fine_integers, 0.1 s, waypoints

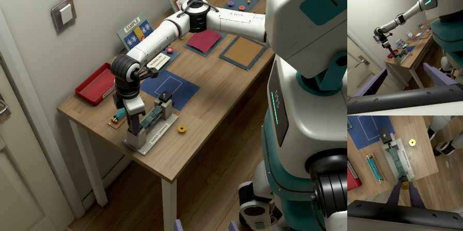R 525 -130 935, 0 0 -100, -44 90 0, 27. L 317 251 1059, 23 -90 -37, -95 -12 -30, 128. Base. Camera 384 616 1956, 1 -61 -79, -100 -2 0
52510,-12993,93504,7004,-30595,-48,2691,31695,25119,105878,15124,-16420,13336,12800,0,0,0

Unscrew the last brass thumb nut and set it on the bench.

52529,-12992,93829,7031,-30588,-47,3891,31663,25112,105880,15121,-16421,13342,12800,-44,10,-3
